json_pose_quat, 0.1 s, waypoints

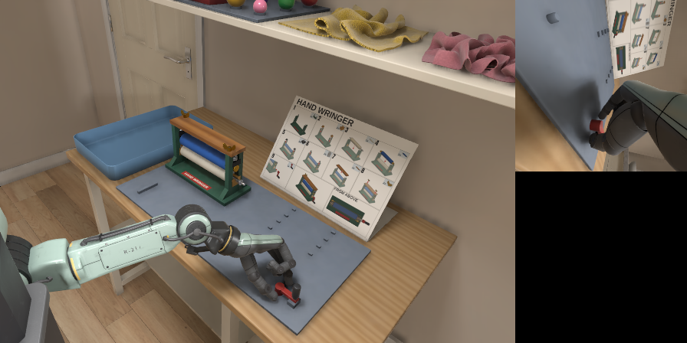R 20 -541 29, -63 -33 -70, 45 -89 2, 20, tips 20 29 149, 20 84 150, 8 53 89, -13 48 80. Base. Camera -455 -267 713, 77 -32 -56, -34 -94 6
{"arm": {"position": [0.020, -0.541, 0.029], "rotation": [0.100, 0.899, 0.208, -0.372], "gripper": 0.020, "thumb": [0.020, 0.029, 0.149], "index": [0.020, 0.084, 0.150], "middle": [0.008, 0.053, 0.089], "ring": [-0.013, 0.048, 0.080]}, "base": [0.000, 0.000, 0.000]}

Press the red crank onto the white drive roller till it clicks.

{"arm": {"rotation": [0.100, 0.901, 0.207, -0.368], "gripper": 0.009, "thumb": [0.019, 0.037, 0.149], "index": [0.021, 0.074, 0.150], "ring": [-0.013, 0.049, 0.079]}}
